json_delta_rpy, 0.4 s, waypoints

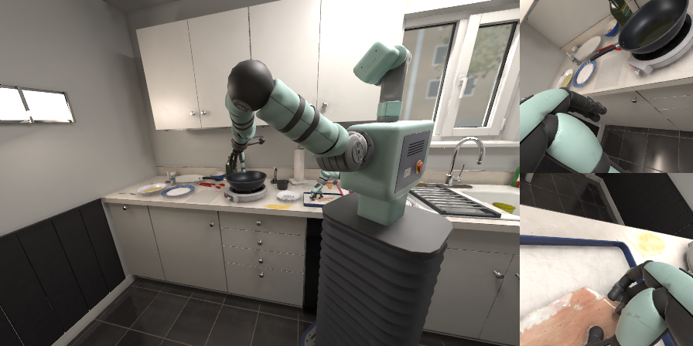R 423 -215 4, -2 -8 -100, 27 96 -8, 22, tips 14 15 90, 14 62 91, 5 37 62. L 396 362 332, 0 0 -100, -100 0 0, 81, tips 13 10 103, 18 -89 104, 3 -89 105. Base. Camera -273 699 527, 80 -54 -28, -57 -82 -5

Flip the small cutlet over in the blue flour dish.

{"right": {"position": {"x": -1.3, "y": -3.8, "z": -1.5}, "rotation": {"roll": -3.3, "pitch": 0.7, "yaw": 0.0}, "grip": 0.19, "thumb": {"thumb_x": 0.1, "thumb_y": 4.0, "thumb_z": 0.1}, "index": {"index_x": 0.1, "index_y": -4.9, "index_z": 1.0}, "middle": {"middle_x": 0.0, "middle_y": -0.7, "middle_z": 0.1}}, "left": {"position": {"x": 0.4, "y": -0.3, "z": 0.0}}}
